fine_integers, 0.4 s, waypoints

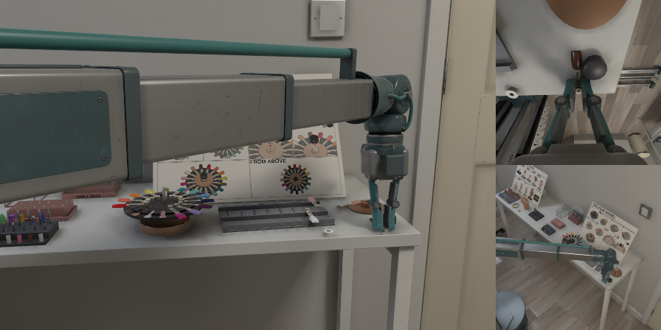R 583 -638 16, -12 0 -99, 1 -100 0, 9. Base. Camera -156 -327 323, 96 -9 -25, -9 -100 -1
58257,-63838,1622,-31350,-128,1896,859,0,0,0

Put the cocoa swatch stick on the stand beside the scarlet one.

58626,-61631,5312,-31366,-1528,1894,596,0,3,0
